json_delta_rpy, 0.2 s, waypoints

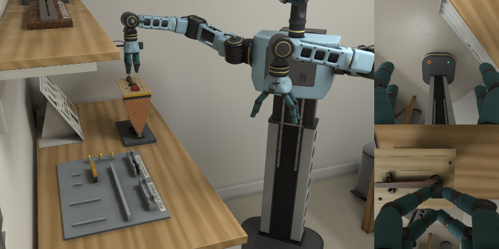R 155 -694 285, 3 1 -100, -73 -68 -3, 9, tips 19 -12 131, 19 14 130, -19 5 130, -19 -4 130. L 474 29 311, 0 0 -100, 0 -100 0, 112, tips 19 66 131, 19 -66 131, -19 -66 131, -19 66 131. Base. Camera 1681 273 822, -83 -38 -41, -41 91 -1

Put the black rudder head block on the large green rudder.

{"right": {"position": {"x": -0.1, "y": -1.0, "z": -5.9}, "rotation": {"roll": 0.0, "pitch": -0.1, "yaw": 0.6}, "grip": 0.00, "thumb": {"thumb_x": -0.1, "thumb_y": 17.9, "thumb_z": -8.4}, "index": {"index_x": 0.0, "index_y": -32.1, "index_z": -20.3}, "middle": {"middle_x": 0.0, "middle_y": -27.6, "middle_z": -19.2}, "ring": {"ring_x": 0.0, "ring_y": 28.2, "ring_z": -19.0}}, "left": {"position": {"x": -0.2, "y": -1.0, "z": -0.8}, "rotation": {"roll": -0.1, "pitch": 0.0, "yaw": 0.0}}, "base": {"forward": -1.2, "left": 0.0, "turn_left": 0.0}}
